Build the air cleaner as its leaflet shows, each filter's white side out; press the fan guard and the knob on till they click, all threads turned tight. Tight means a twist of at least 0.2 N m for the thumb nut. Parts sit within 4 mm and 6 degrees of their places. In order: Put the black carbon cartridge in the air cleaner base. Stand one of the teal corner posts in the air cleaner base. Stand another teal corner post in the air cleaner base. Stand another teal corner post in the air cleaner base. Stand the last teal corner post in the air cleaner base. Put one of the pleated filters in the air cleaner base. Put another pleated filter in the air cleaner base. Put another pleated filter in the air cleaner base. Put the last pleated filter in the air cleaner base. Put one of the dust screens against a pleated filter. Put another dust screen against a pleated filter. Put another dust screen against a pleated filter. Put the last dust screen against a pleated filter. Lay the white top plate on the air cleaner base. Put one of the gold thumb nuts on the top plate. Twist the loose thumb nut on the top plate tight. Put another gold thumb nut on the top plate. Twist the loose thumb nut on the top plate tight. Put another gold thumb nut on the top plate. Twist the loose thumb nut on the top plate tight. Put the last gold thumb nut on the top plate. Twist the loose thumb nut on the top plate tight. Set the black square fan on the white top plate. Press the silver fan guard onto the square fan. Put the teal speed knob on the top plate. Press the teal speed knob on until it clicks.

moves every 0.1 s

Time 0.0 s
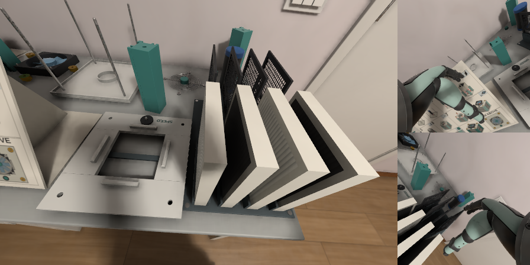C549 R538498297500600500485500599080t513490603i518589604m503590605e604494263 L435502287500600500515500401080t513510603i518411604m503410605e386502233 E491522

R500498499 L500498499
E503510
E511536
E521567
E529592
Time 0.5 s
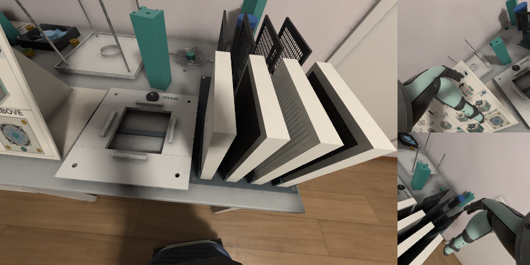C557 R541496298500600500489500599080t513490603i518589604m503590605e605492261 L437500291500600500511500401080t513510603i518411604m503410605e386500239 E493529

E531598
E526582
E516551
hold
hold
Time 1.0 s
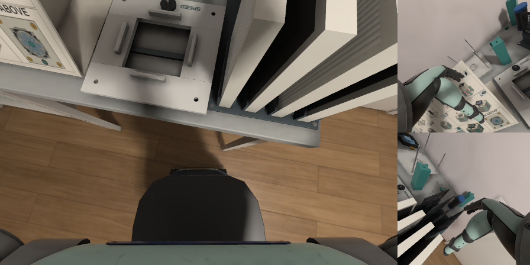C580 R548491301500600500500500600080t513490603i518589604m503590605e608487258 L444495305500600500501500400080t513510603i518411604m503410605e388495259 E500551

hold
hold
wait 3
R500495498 L500495497e500497499
R500490496501500500500e500491496 L500490496501500500500e500489495
R500485495e501485493 L501484496e500483492
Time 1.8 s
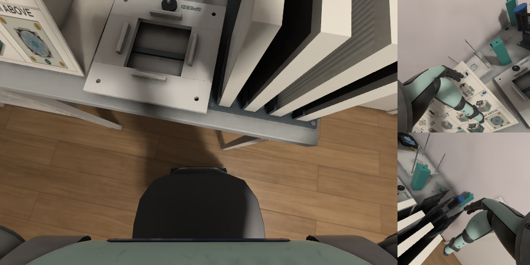C580 R548491301500600500500500600080t513490603i518589604m503590605e608486257 L444495305500600500500500400080t513510603i518411604m503410605e388494258 E500552

R501481495e500480492 L501481496e500479491
R501478497e500476491 L500478497e500476491
R500476499501500500500e499474491 L500475498e501473491
R500473499e498473492 L500472498501500500500e502472491
R500474499e498473492 L500475498e502474492
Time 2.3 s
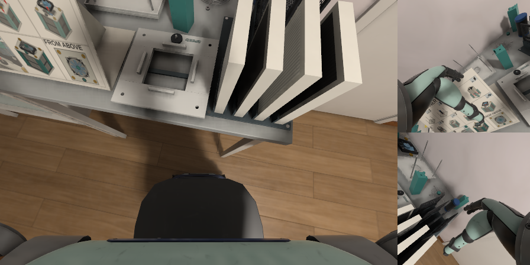C574 R548495309500600501500499600080t513490603i518589604m503590605e608490260 L444499313500600501501501400080t513510603i518411604m503410605e389496261 E500552

R500478499e499475493 L500479499e501476493
R500478499e499476493 L500478499e502475493
R500479499e499476493 L500478499e502476494
R500479499e499477494 L500479499e502477494
R500479499e498477494 L500479499e502477494
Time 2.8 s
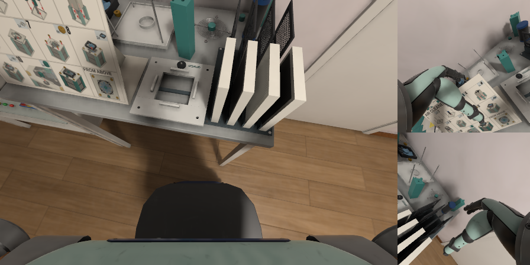C569 R548500318500600501500499600080t513490603i518589604m503590605e607492265 L444504323500600501501501400080t513510603i518411604m503410605e389499266 E500552

R500480499e498478494 L500479499e502478495
R500480499e499478495 L501480499e502479496
R501479499e498477494 L500479499e502477495
R501479500e498477494 L500479499e502477495
R500481499e498478496 L500481499e502479496
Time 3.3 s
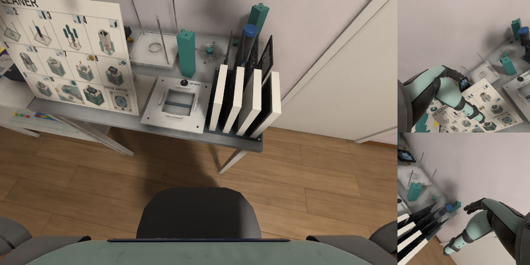C565 R548505327500600501500499600080t513490603i518589604m503590605e606494269 L444509331500600501500501400080t513510603i518411604m503410605e390501271 E500552

R500479499e497477495 L500479500e503477496
R500479500e497478495 L500479500e503478496
R500481500e497479496 L500481499e503480497
R500481499500500500500e498480496 L500482499e503480497
R500480499e497479497 L500480499500500500500e503480497
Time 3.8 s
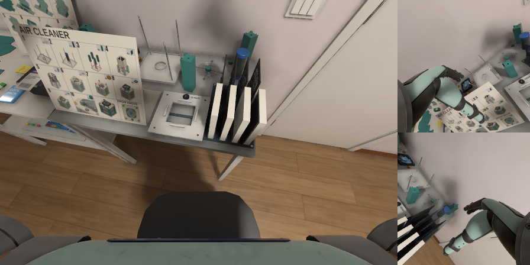C561 R548508335500600501500499600080t513490603i518589604m503590605e605496274 L444512339500600501500501400080t513510603i518411604m503410605e391503275 E500552

R500479500e497478496 L500479499e504479497
R501481500e498479496 L501481499e503480497
R500480499e497480497 L501480500e504480498
R500481499e497481498 L500481500e503481498
R500482500e497480497 L500481500500500500500e503481498
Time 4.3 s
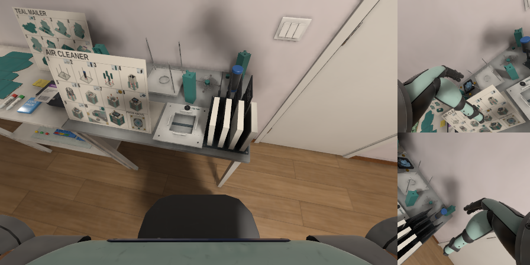C558 R548511342500600501500499600080t513490603i518589604m503590605e604497278 L444515346500600501500501400080t513510603i518411604m503410605e393504280 E500552

R500481500500500500500e497480497 L500481499e503481498
R500480499e497480498 L500481499e503481498
R500480499500500500500e497480498 L500480500500500500500e503480498
R500482500e497480498 L500481500e503480499
R501484500e498481498 L500484499e502482499
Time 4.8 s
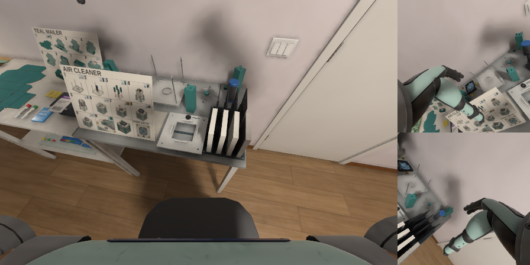C556 R548513348500600500500500600080t513490603i518589604m503590605e602498281 L444517352500600500500500400080t513510603i518411604m503410605e394505284 E500552

R501488500500500500500e499484498 L500488500500500500500e501485499
R500492500e499490500 L500492500e501491500
Re499496501
hold
L500498499
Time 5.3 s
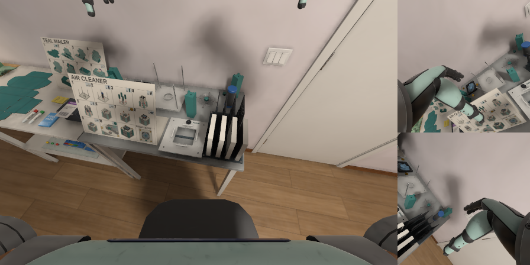C555 R548516351500600500500500600080t513490603i518589604m503590605e602499283 L444521355500600500500500400080t513510603i518411604m503410605e394507286 E500552

hold
hold
hold
R500498498 B503504501
B509513503
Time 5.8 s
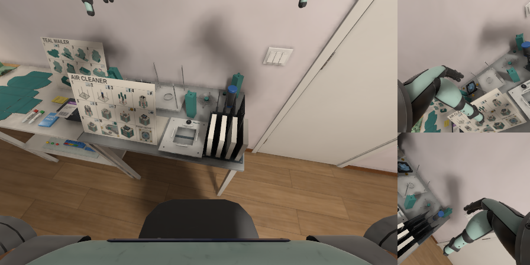C555 R548516350500600500500500600080t513490603i518589604m503590605e602499283 L444520355500600500500500400080t513510603i518411604m503410605e393507286 E500552

B515523506
B522532508
B528540510
B531546512
B533550513
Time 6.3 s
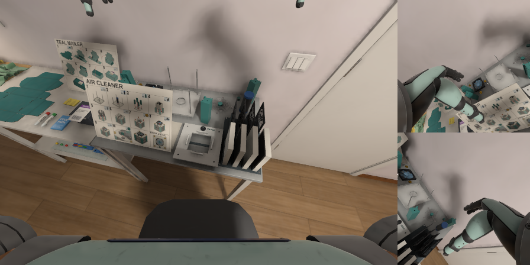C555 R547516351500600500500500600080t513490603i518589604m503590605e601499283 L443520355500600500500500400080t513510603i518411604m503410605e393507285 E500552

L501497497 B535552513
B535551512
B532548512
B529543511
B524536509
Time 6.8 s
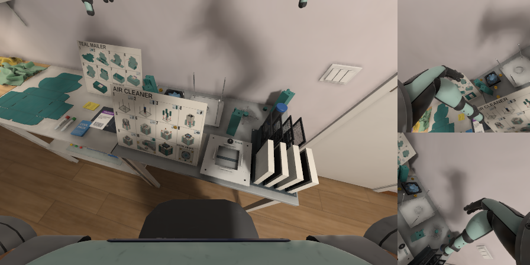C555 R548516350500600500500500600080t513490603i518589604m503590605e603499282 L444520355500600500500500400080t513510603i518411604m503410605e395507284 E500552

B518527507
R506498495500500501500 B512517504
R507498495 B505507502
hold
hold
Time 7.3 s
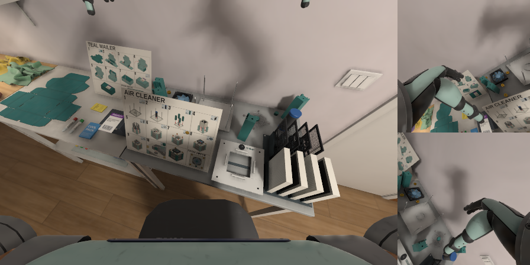C555 R549516350500600500500500600080t513490603i518589604m503590605e604499281 L445520354500600500500500400080t513510603i518411604m503410605e395506284 E500552

hold
hold
hold
hold
hold
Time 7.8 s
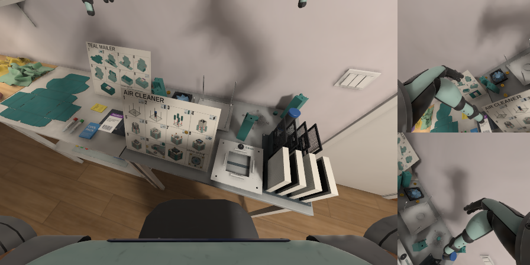C555 R548516351500600500500500600080t513490603i518589604m503590605e602499283 L444520355500600500500500400080t513510603i518411604m503410605e394507285 E500552

hold
hold
hold
R498500500500500501500
R494503501499499504500
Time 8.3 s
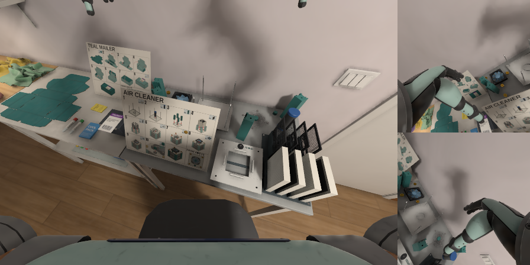C555 R548516351499600500500500600080t513490603i518589604m503590605e602499283 L444520355500600500500500400080t513510603i518411604m503410605e394507285 E500552

R489507501498499509500
R485510501497499515500e504509504
R481512500495499521500e506511503
R476512499493500526500e508516505
R471510498491502532500e509519506
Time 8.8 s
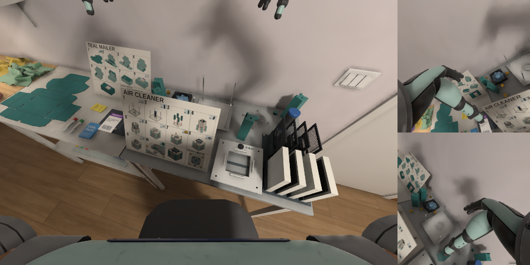C555 R537522351468594491497508600080t513490603i518589604m503590605e605505285 L444520355500600500500500400080t513510603i518411604m503410605e394507285 E500552

R469506497488504539500e511522505
R470500498483507545500e513526504
R474491500478511550500e514529503
R483481505474514555500e515531501
R497475512469518559500e517533497
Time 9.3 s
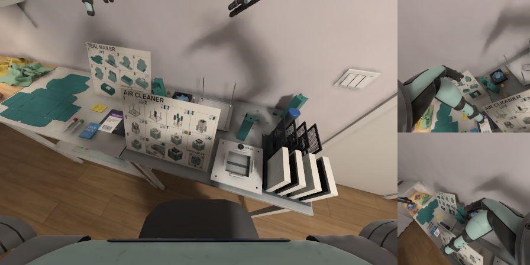C555 R521519351407531480493540592080t513490603i518589604m503590605e612518287 L444520355500600500500500400080t513510603i518411604m503410605e394507285 E500552

R514473521463521562500e516534496
R534477531459523565500e516533493
R554488540456526567500
R573506545453529567500
R587529543452530567500
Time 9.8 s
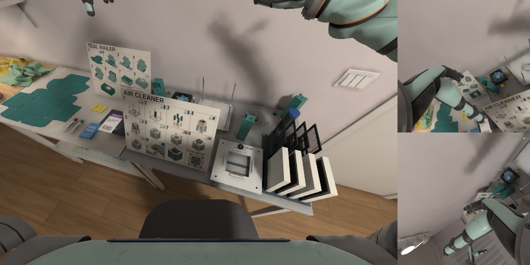C555 R543508372443430543454571553080t513490603i518589604m503590605e621535281 L444520355500600500500500400080t513510603i518411604m503410605e394507285 E500552

R595552535453533566500
R595573520455536563500
R590589501457539558500
R580597483459540554500e509520482
R560592474463537552500e506520487
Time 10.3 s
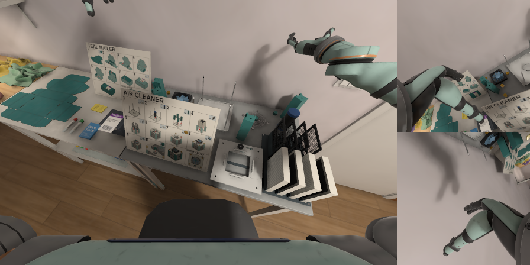C555 R592546383546481587422538549080t513490603i518589604m503590605e628547270 L444520355500600500500500400080t513510603i518411604m503410605e394507285 E500552

R539581473468534552500e502517494
R518567477473531552500
R501554483477528551500
R492542486480525548500
R487532487483523542500
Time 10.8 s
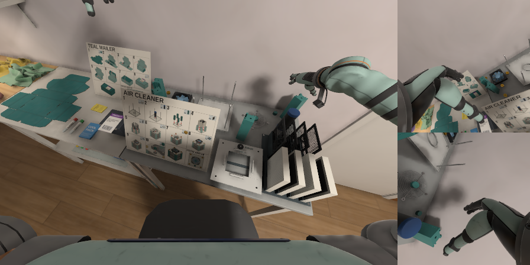C555 R606588370553576537441501581080t513490603i518589604m503590605e628555269 L444520355500600500500500400080t513510603i518411604m503410605e394507285 E500552

R486524488485520536500
R486517490487517529500e496511505
R488511492489514523500e496510505
R491506494492510517500e497507504
R494502496495506511500 L499499499
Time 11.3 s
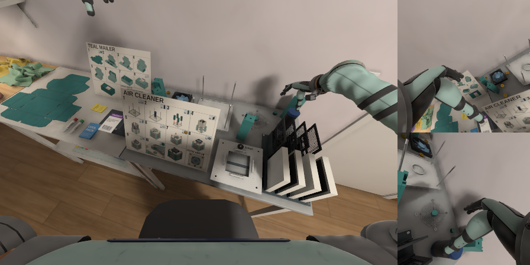C555 R597600364505600502474499597080t513490603i518589604m503590605e626559271 L444520355500600500500500400080t513510603i518411604m503410605e394507285 E500552

R496501498497503505500
hold
hold
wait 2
R500497498
R499496498
